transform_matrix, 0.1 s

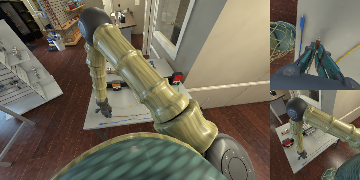R 594 15 49, 1 0 -100, 92 -40 1, 11. Base. Camera 122 -34 843, 61 -29 -74, -43 -90 0
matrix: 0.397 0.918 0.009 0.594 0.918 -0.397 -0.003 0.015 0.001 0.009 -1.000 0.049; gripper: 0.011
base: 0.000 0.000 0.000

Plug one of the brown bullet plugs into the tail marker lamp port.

matrix: 0.572 0.820 0.008 0.612 0.820 -0.572 -0.004 0.000 0.001 0.009 -1.000 0.074; gripper: 0.000
